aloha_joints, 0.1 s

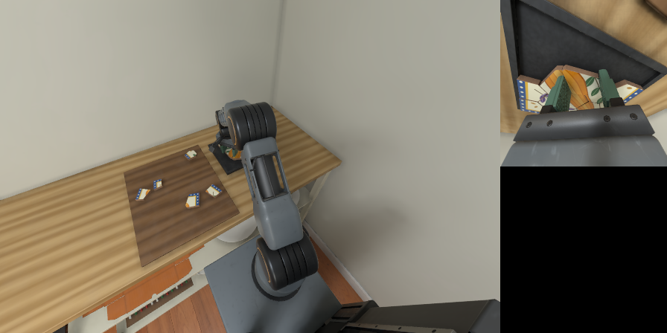R joints 10 43 83 0 53 43, 586 -98 37, 1 -1 -100, 81 59 1, 49. Torso joints 462. Base. Camera 7 128 646, 56 -33 -76, -51 -86 0
[0.183, 0.743, 1.452, -0.004, 0.934, 0.759, 0.52, 0.462, 0.000, 0.000, 0.000]

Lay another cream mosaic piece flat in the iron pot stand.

[0.185, 0.743, 1.452, -0.005, 0.934, 0.756, 0.68, 0.462, 0.000, 0.000, 0.000]
